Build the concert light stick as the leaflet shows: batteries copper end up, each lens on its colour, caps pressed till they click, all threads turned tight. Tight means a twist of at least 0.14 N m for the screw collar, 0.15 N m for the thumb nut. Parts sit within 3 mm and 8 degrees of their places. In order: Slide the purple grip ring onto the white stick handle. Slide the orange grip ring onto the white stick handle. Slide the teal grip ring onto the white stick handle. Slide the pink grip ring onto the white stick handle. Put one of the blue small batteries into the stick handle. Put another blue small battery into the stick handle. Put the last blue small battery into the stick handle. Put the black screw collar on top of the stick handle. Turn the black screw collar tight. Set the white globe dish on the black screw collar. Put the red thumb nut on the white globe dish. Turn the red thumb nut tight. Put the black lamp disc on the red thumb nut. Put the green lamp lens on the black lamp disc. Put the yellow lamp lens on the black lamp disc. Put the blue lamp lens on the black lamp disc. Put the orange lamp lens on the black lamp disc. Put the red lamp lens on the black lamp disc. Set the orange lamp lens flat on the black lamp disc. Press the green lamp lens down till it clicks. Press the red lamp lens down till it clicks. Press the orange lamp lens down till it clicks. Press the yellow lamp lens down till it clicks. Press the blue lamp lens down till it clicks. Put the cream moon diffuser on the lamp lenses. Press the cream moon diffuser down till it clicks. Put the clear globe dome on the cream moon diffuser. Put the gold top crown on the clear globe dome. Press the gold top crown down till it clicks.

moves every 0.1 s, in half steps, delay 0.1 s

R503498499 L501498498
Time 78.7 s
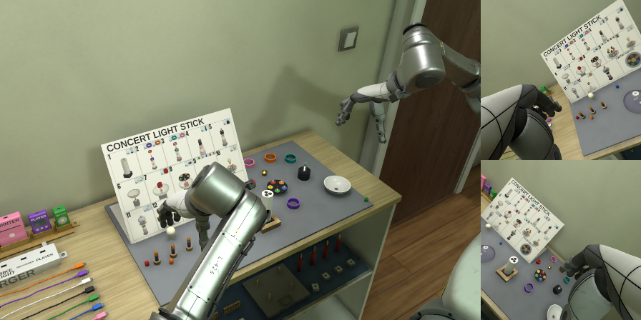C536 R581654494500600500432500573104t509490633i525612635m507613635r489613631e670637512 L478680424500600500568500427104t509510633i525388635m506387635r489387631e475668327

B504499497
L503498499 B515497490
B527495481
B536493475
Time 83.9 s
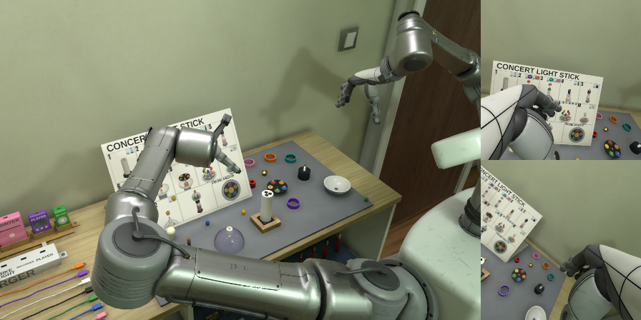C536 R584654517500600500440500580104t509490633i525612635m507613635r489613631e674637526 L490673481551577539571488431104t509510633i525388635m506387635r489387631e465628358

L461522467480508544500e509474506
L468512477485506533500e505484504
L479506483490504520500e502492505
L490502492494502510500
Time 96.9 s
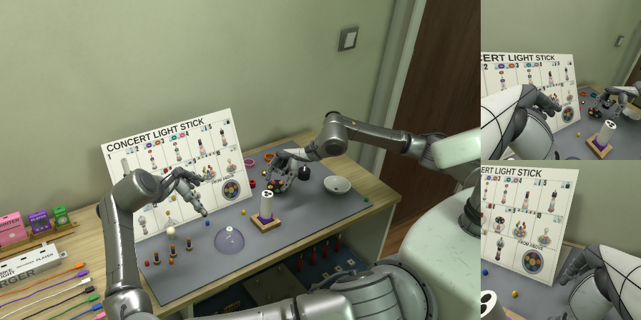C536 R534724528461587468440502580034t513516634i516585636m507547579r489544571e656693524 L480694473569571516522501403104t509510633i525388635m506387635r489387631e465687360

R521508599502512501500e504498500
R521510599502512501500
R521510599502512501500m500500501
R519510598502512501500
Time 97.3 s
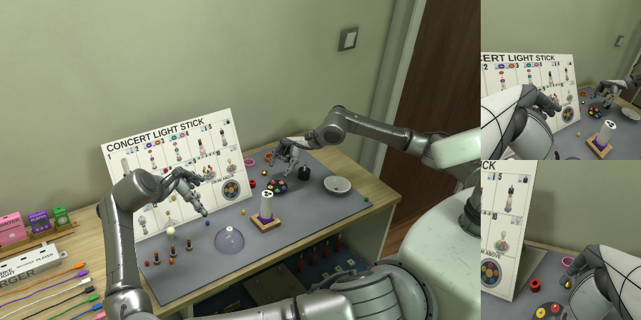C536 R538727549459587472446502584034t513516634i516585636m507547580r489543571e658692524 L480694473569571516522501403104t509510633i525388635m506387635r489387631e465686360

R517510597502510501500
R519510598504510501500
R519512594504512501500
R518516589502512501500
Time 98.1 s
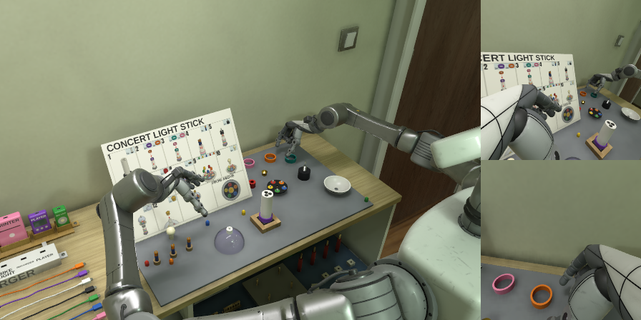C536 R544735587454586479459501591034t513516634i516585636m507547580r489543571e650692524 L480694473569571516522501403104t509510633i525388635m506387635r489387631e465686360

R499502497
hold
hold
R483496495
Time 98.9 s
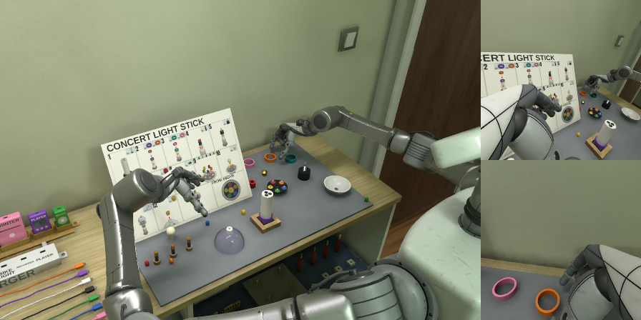C536 R537737587454586480461500592034t513516634i516585636m507547580r489543571e643692524 L480694473569571516522501403104t509510633i525388635m506387635r489387631e465686360

R492520499
R503514499
hold
hold
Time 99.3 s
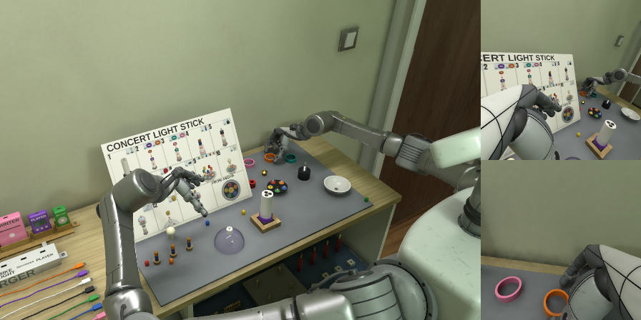C536 R534741587454587480461500592034t513516634i516585636m507547580r489543571e638693523 L480694473569571516522501403104t509510633i525388635m506387635r489387631e465686360

hold
Rt500503500i500496500
R503498499t500504500i500495500
Ri500494500
Rt500504500i500494500
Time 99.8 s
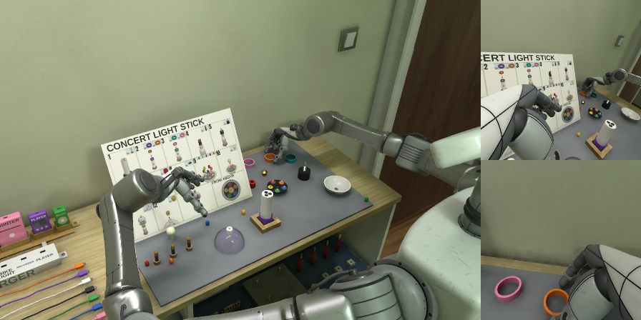C536 R534741587454587480461500592030t513519634i516582636m507547580r489543571e639693523 L480694473569571516522501403104t509510633i525388635m506387635r489387631e465686360

Ri500494500
Rt500504500i500494500
Rt500502499i500496499
Rt500509499i501491498m500500498r500501498
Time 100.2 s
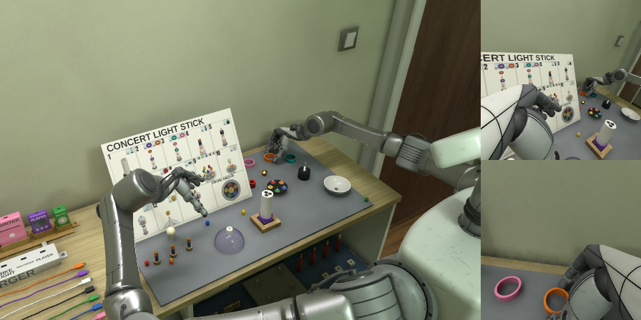C536 R534741587454587480461500592024t514521634i516576636m507547580r489543571e639693523 L480694473569571516522501403104t509510633i525388635m506387635r489387631e465686360

Rt501516497i502485496m500500496r500500497
Rt501518496i502484495r500500497
R502486490t501519496i502482495m500500497r500500497
R501468477500498500500t501518496m500500497r500500497
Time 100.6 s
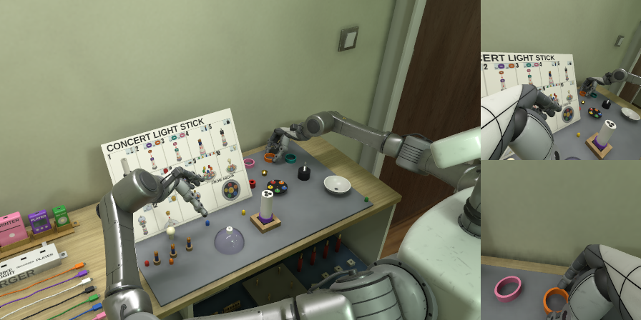C536 R534741587454587480461500592022t514522634i516575635m507547577r489543569e639693523 L480694473569571516522501403104t509510633i525388635m506387635r489387631e465686360

R497456454500496500500t501518496m500500497r500500497e522494504
R494454424500494500500t501518496i503483496m500500497r500500497e531498504
R491454404500492500500t501518496m500500497r500501497
R493456400500490500500t501518496m500500497r500501497
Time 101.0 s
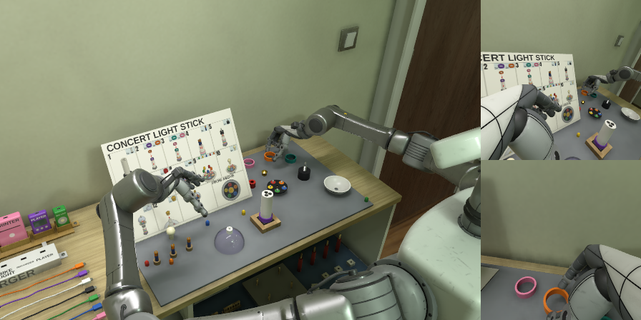C536 R533733577454587480459500591022t514523634i516575635m507547573r489544565e645692524 L480694473569571516522501402104t509510633i525388635m506387635r489387631e465687360

R491456398498490499500t501518496m500500497r500501497
R490456397498490499500t501518496m500500497
R490454397498490499500t501518496m500501498r500501499
R491454398498490499500t501518496m500501498r500502499
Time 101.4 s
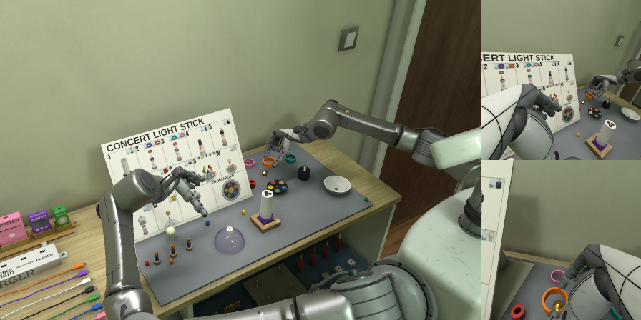C536 R531724555456587478453499588021t514523634i516574635m507548569r489545561e651689525 L480694473569571516522501402104t509510633i525388635m506387635r489387631e465687360

R491456398498490499500t501518496
R491456398498490499500t501518496e482494501
R490454397498490499500t501518496e478496502
R490456397498490499500t501518496
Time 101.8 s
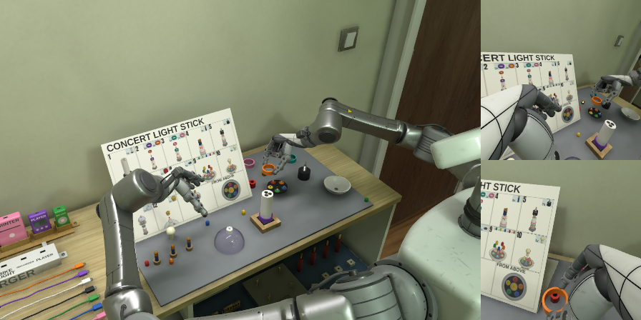C536 R529715533457587475448499585022t514523634i516574635m507549567r489547560e651687526 L480694473569571516522501402104t509510633i525388635m506387635r489387631e465687360

R490462397498490499500t501518496
R490472397498490499500t501518496
R493490411498490499500t501518496
R496508440498492499500t501518496
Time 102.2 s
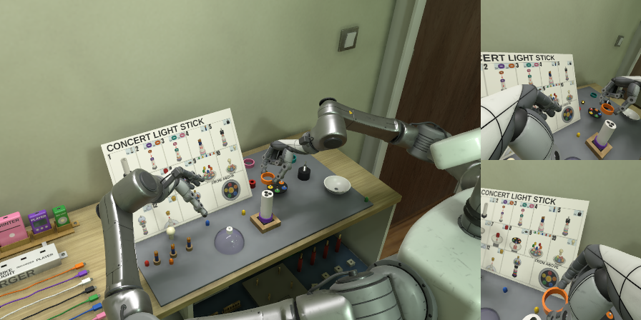C536 R527707511459587472442499582022t514523634i516574635m507549567r489547560e645685527 L480694473569571516522501402104t509510633i525388635m506387635r489387631e465687360

R498512467498494499500t501518496
Rt501518496
Rt501518496
Rt501518496
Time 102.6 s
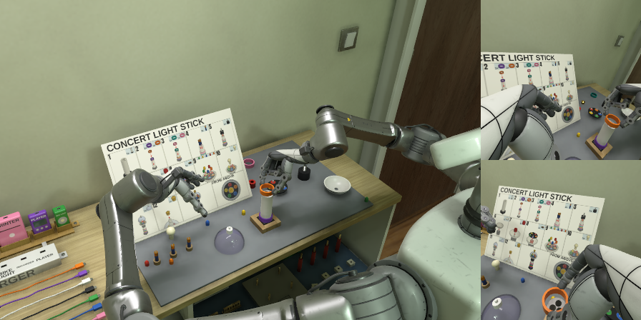C536 R526709503461587469439500579022t514523634i516574635m507549567r489547560e642686526 L480694473569571516522501403104t509510633i525388635m506387635r489387631e465687360

Rt501518496
Rt501518496
R503500499t501518496
Rt501518496
Rt501518496
R504498500t501518496
Rt501518496
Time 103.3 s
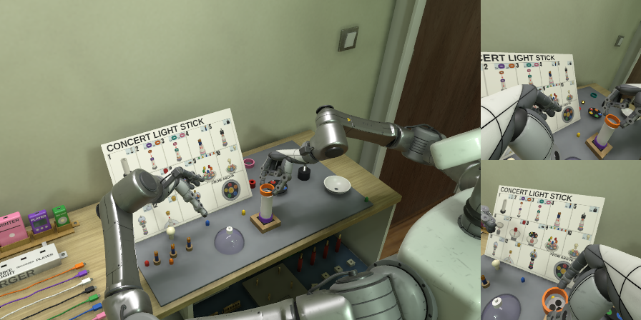C536 R526709503461587469439500579022t514523634i516574635m507549567r489547560e642686526 L480694473569571516522501403104t509510633i525388635m506387635r489387631e465687360

Rt501518496
Rt501518496
R504504501499500502500t501518496
R507510503496500505500t501518496
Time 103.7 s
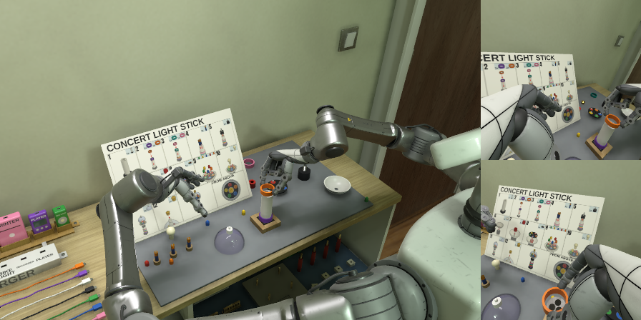C536 R526709503461587469439500579022t514523634i516574635m507549567r489547560e642686526 L480694473569571516522501403104t509510633i525388635m506387635r489387631e465687360

Rt501518496
Rt501518496
Rt501518496
Rt501518496
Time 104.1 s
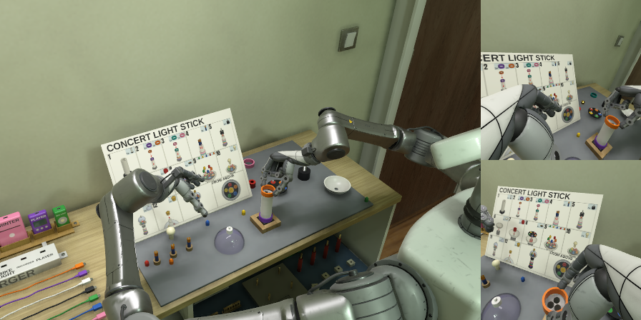C536 R527710503459585468439501579022t514523634i516574635m507549567r489547560e644688526 L480694473569571516522501403104t509510633i525388635m506387635r489387631e465687360

Rt501518496
R503500499t501518496
Rt501518496
R503506499t501518496
R503514499t501518496
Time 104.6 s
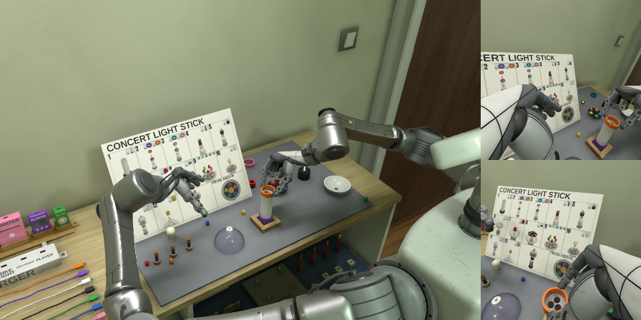C536 R527711503459585468439501579022t514523634i516574635m507549567r489547560e644688526 L480694473569571516522501403104t509510633i525388635m506387635r489387631e465687360

R502526501t501518496
R502540501t501518496
R502558501t501518496
R501568498t501518496e507544483
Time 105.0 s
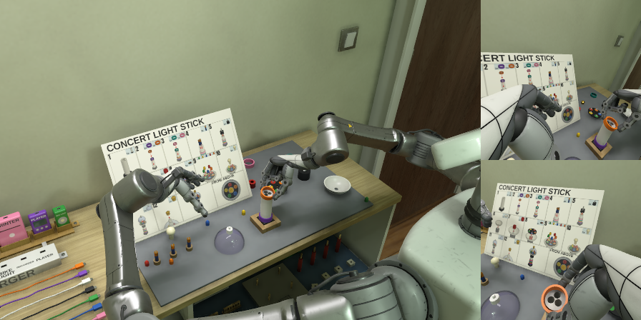C536 R527715503459585468439500579022t514523634i517574635m507549567r489547560e645691525 L480694473569571516522501403104t509510633i525388635m506387635r489387631e465687360

R503562499t501517497e507544481
R503554497t501517497e506532485
R503538497t501517497e504520491
R503522499t501517496
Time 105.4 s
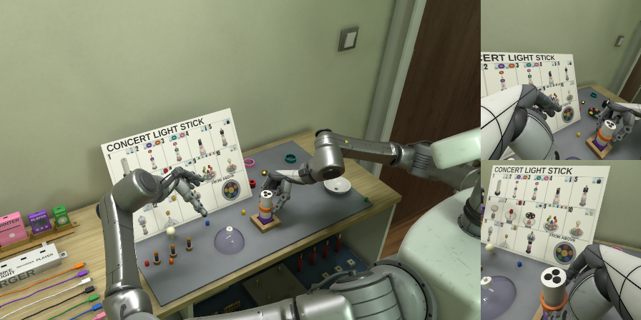C536 R527729503459585467439501579021t514524634i516574635m507549567r489547560e647699522 L480694473569571516522501403104t509510633i525388635m506387635r489387631e465687360

R502508501t501517496
Rt501517496
R503498499t501517496
Rt501517496
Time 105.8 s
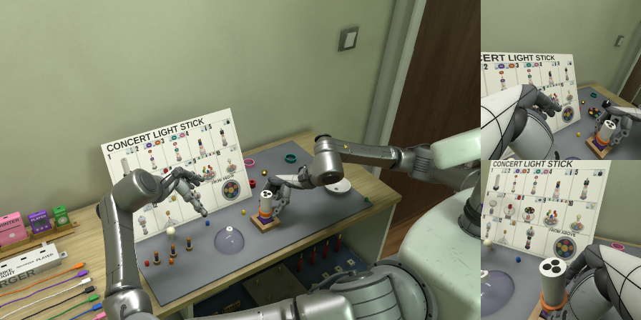C536 R527732503459585468439501579021t514524634i516574635m507549567r489547560e648700521 L480694473569571516522501403104t509510633i525388635m506387635r489387631e465687360

Rt501517496
R501498498t501517496e495458517
Rt501517496e490414535
Rt501517496e486400535
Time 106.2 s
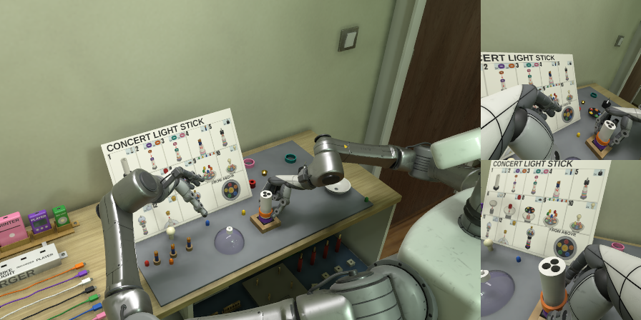C536 R527732503459585468439501579021t514524634i516574635m507549567r489547560e648697522 L480694473569571516522501403104t509510633i525388635m506387635r489387631e465687360

Rt501517496e482398529
Rt501517496e478398523
Rt501517496e472400517
Rt501517496e466402510
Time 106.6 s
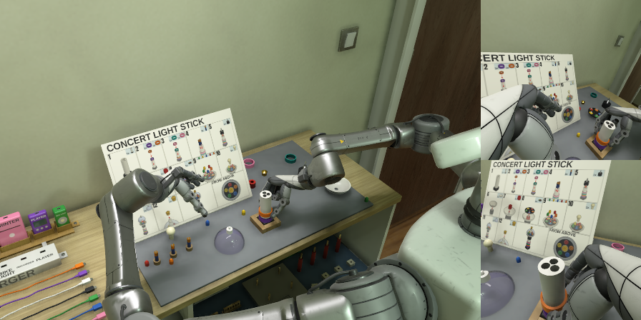C536 R527732503459585468439500579021t514524634i516574635m507549567r489547560e644675529 L480694473569571516522501403104t509510633i525388635m506387635r489387631e465687360

Rt500517496e459400505
Rt500517496e454406497
Rt500517496e450412491
Rt500517496e446416485
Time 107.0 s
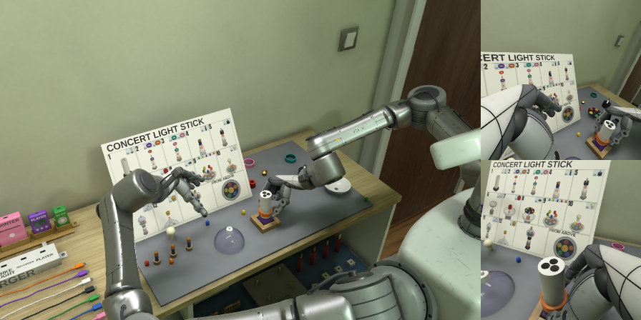C536 R527732503459585468439500579021t514524634i516574635m507549567r489547560e637654530 L480694473569571516522501403104t509510633i525388635m506387635r489387631e465687360

Rt500517496e445420480
Rt501514497i502486497e445428476
R503496499501502498500t500505499i501495499e461448480
Rt500499500i500501500
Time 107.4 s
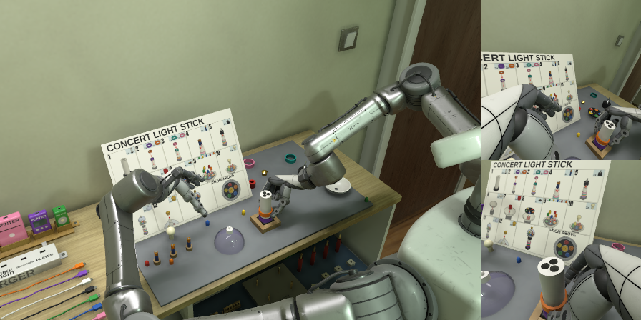C536 R526732503459585467439501579021t514524634i516574635m507549567r489547560e626637526 L480694473569571516522501403104t509510633i525388635m506387635r489387631e465686360

R503498499499502497500
R503498499498504499500
Rt500499500i500501500
R504494500498502499500t500498500i500502500
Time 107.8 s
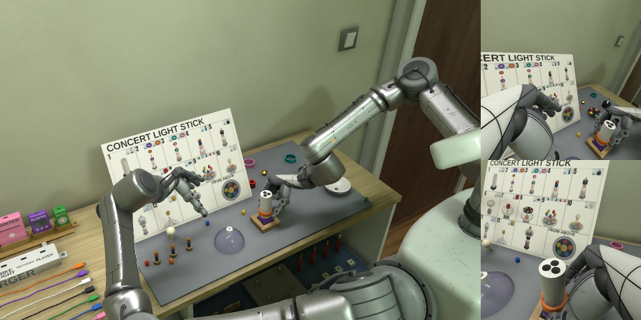C536 R527732503459585468441502580024t514522634i516576635m507549567r489547560e624634525 L480694473569571516522501403104t509510633i525388635m506387635r489387631e465687360

R509476504t499494500i500507500m500499503r500499503
R517456511t499494500i500507500m500498507r500497506
R530442527t500497500m500498508r500497507
R540438546i500502500m499500507r500498507
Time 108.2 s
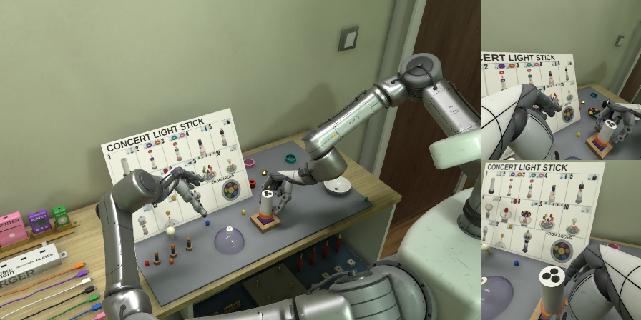C536 R528727504459585467441503581032t513517634i516583636m507547571r489545563e627630524 L479694473569571516522501403104t509510633i525388635m506387635r489387631e465687360

R542458568501500498500m499501505e538442487
R541484585503502499500m500501504r500500503e525462491
R539498595e518472492
R541502598m500500501e504474489
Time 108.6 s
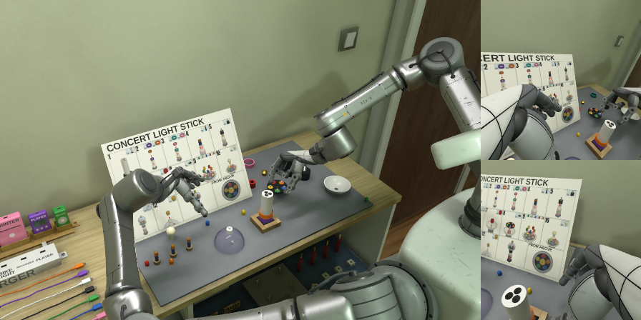C536 R536719518459586469442502581033t513516634i516584636m507547579r489543570e636619523 L480694473569571516522501403104t509510633i525388635m506387635r489387631e465687360

R541500596500502500500e488472487
R539498595e474472483
R540500594503502499500e467480485
R539500595e465492490
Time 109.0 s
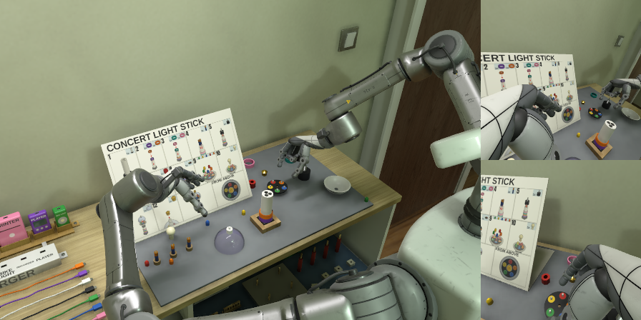C536 R544719540459585469443502582033t513517634i516584636m507547580r489543571e636613520 L480694473569571516522501403104t509510633i525388635m506387635r489387631e465686360

R540500594e469504496
R539500595502502501500e479518504
R539502595e493530512
R539502595503502499500e500538517
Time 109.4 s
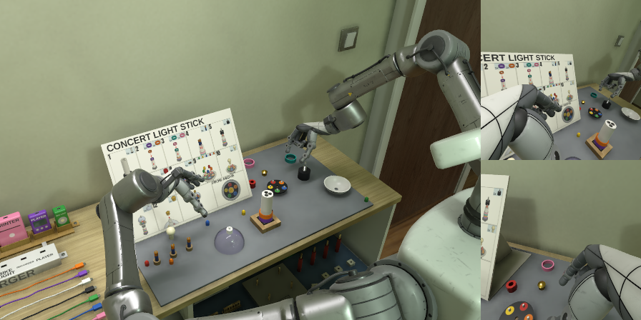C536 R552719561458586470443502582033t513517634i516584636m507547580r489543571e632613519 L480694473569571516522501403104t509510633i525388635m506387635r489387631e465687360

R541510592503504499500
R538522588
R529546572
R521568549504502501500
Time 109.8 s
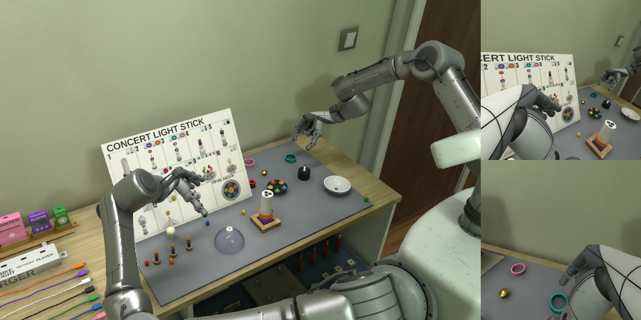C536 R560722582459586471444501583033t513517634i516584636m507547580r489543571e632622523 L480694473569571516522501403104t509510633i525388635m506387635r489387631e465687360

R513568527504504500500
R506552507
R501526498502502501500
R501508496
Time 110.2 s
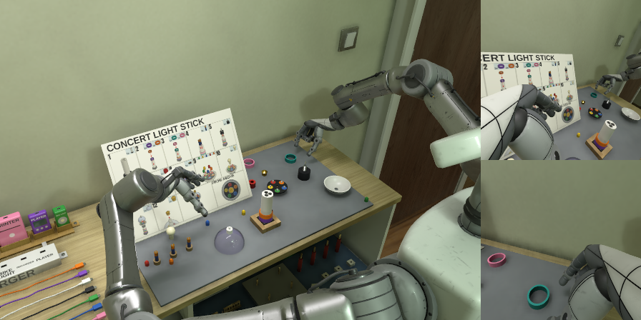C536 R563735589459587472445500584033t513517634i516584636m507547580r489543571e631635527 L480694474569571516522501403104t509510633i525388635m506387635r489387631e465687360

hold
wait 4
R501498496
hold
hold
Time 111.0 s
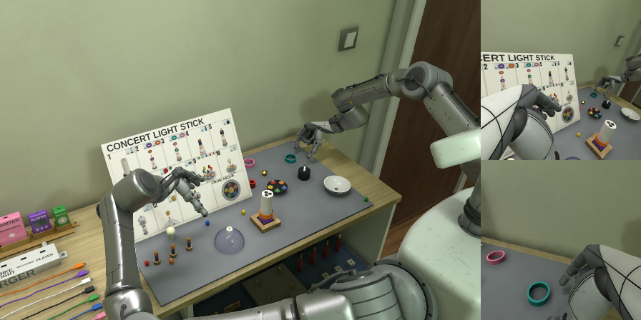C536 R563737589458587473446500584033t513517634i516584636m507547580r489543571e631637527 L480694473569571516522501403104t509510633i525388635m506387635r489387631e465687360

R483496495
R463496490
R453502488
R455510489
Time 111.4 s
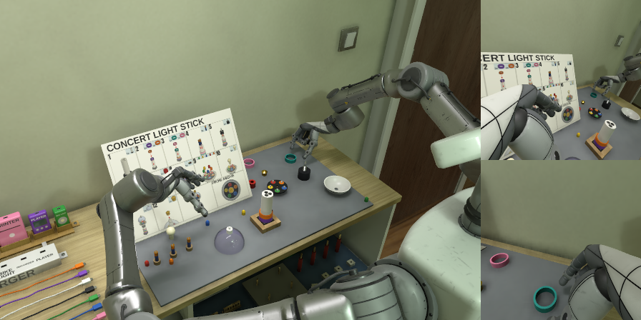C536 R558737588458587473446500584033t513517634i516584636m507547580r489543571e628637526 L480694473569571516522501403104t509510633i525388635m506387635r489387631e465687360

R473520491
R493524495
R501516498
hold
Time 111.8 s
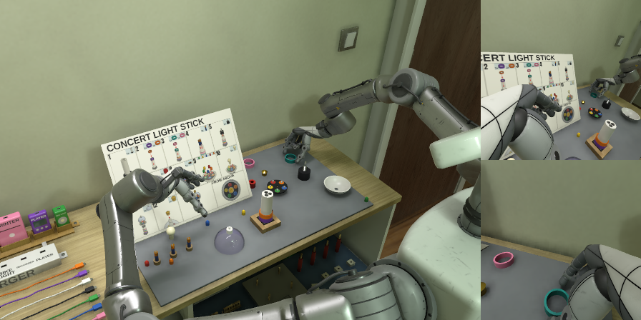C536 R553741587458587473446500584033t513517634i516584636m507547580r489543571e623641526 L480694473569571516522501403104t509510633i525388635m506387635r489387631e465687360

hold
hold
Rt501503500i500496500
Rt501504500i500495500
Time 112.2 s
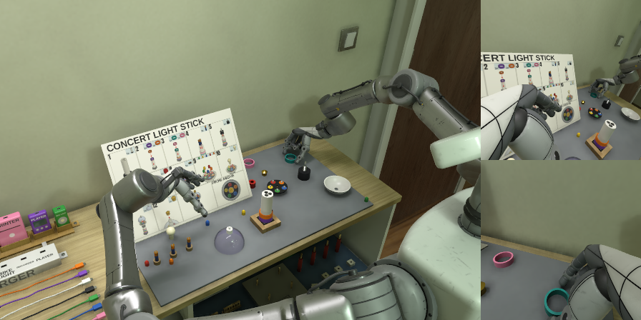C536 R553741586458587473446500584033t513517634i516584636m507547580r489543571e623641526 L480694473569571516522501403104t509510633i525388635m506387635r489387631e465687360

Rt501504500i500495500
Rt501504500i500495500
Ri500495500
Rt501503500i500494500
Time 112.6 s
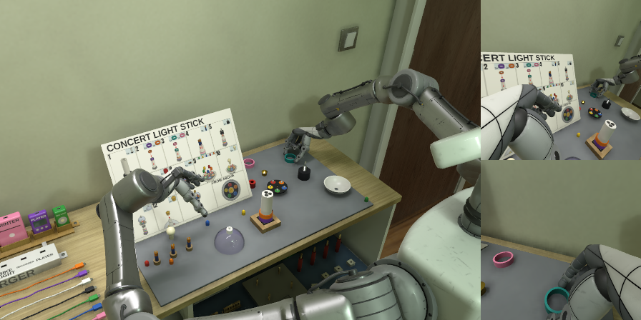C536 R553741587458587473446500584025t514521634i516578636m507547580r489543571e623641526 L480694473569571516522501403104t509510633i525388635m506387635r489387631e465687360

Ri500497499
Rt501509499i501491498m500500498r500500498
Rt501516497i502486496m500500496r500500497
Rt501518496i502484496r500500497
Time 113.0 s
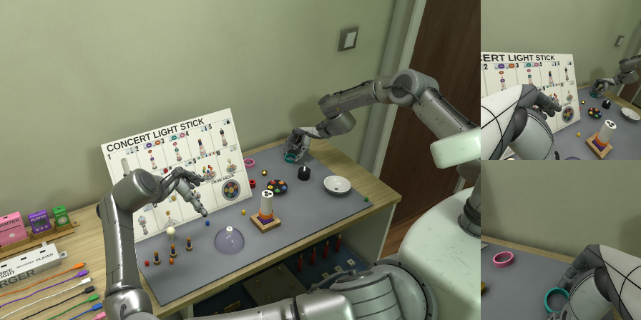C536 R553741587458587473446500584023t514522634i517576635m507547579r489543570e623641526 L480694473569571516522501403104t509510633i525388635m506387635r489387631e465687360

R501488492t501518496i501483496m500500497r500500497
R499470482t501518496m500500497r500500497
R490458461t501517496i502483496m500500497r500500497
R481458434500498500500t501517496m500500497r500501497
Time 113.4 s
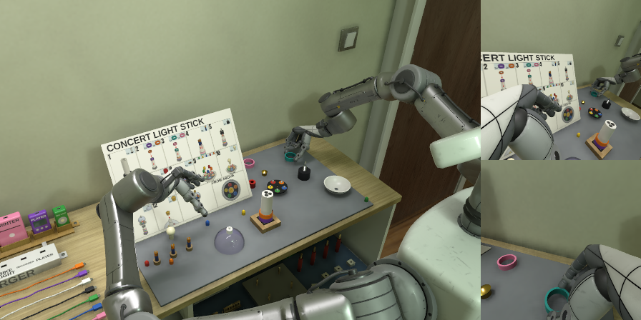C536 R552738584458587473446500584022t514523634i516576635m507547574r489543566e624638526 L480694473569571516522501402104t509510633i525388635m506387635r489387631e465687360

R475460417500496500500t501517496m500500497r500501497
R472460409t501517497m500500497r500501497
R472460409498496499500t501517497m500500497
R472460409t501517497m500501498r500501498
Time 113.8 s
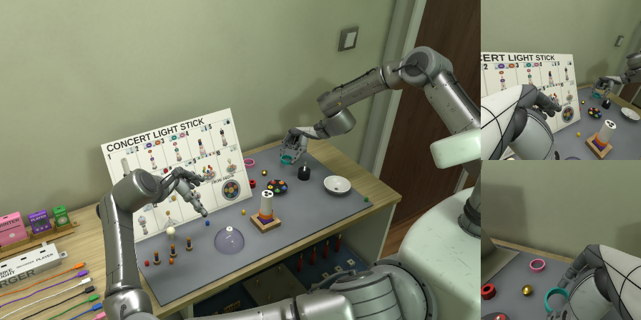C536 R546729566458587473444499583022t514523634i516575635m507547570r489545562e627624523 L480694473569571516522501402104t509510633i525388635m506387635r489387631e465687360

R472462409500496500500t501517496m500501498
R472460409t501517496r499502499
R474460410498496499500t501517496
R474462410t500517496
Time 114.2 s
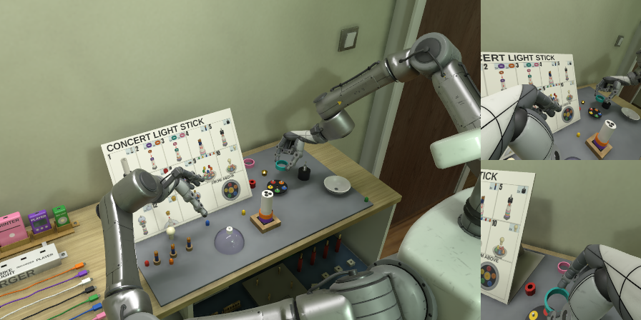C536 R540721547459587472443499582022t514523634i516575635m507548568r489546560e628614519 L480694473569571516522501402104t509510633i525388635m506387635r489387631e465687360

R472462409t500517496
R472462409499496502500t500517496e482466475
R472460409t500517496e476466473
R472462409500496500500t500517496e474468473
